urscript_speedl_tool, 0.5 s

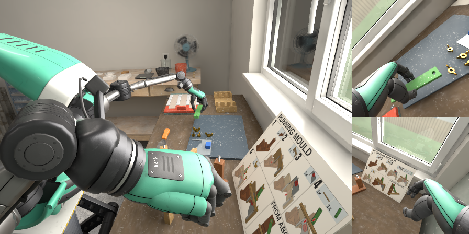R 7 246 250, 11 93 35, 99 -13 3, 36, tips 15 21 124, 24 72 125, 6 72 126, -10 41 66, -22 39 60. L 105 477 1177, 1 100 0, -98 1 19, 23, tips 14 -25 124, 24 -62 126, 7 -63 125, -10 -41 57, -22 -41 51. Base. Camera 1413, -2 40 92, 100 6 0

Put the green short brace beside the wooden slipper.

speedl(in_tool([0.000, 0.000, 0.000, 0.00, 0.00, 0.00]), a=5) # right
rq_move(159) # right
set_thumb([0.000, 0.000, 0.000]) # right
set_index([0.000, 0.000, 0.000]) # right
set_middle([0.000, 0.000, 0.000]) # right
set_ring([0.000, 0.000, 0.000]) # right
set_little([0.000, 0.000, 0.000]) # right
speedl(in_tool([0.068, -0.006, -0.014, 0.00, 0.00, 0.11]), a=5) # left
rq_move(234) # left
set_thumb([0.000, 0.000, 0.000]) # left
set_index([0.000, 0.000, 0.000]) # left
set_middle([0.000, 0.000, 0.000]) # left
set_ring([-0.002, -0.003, -0.003]) # left
set_little([0.000, 0.000, 0.000]) # left
set_base([0.000, 0.000, 0.000])
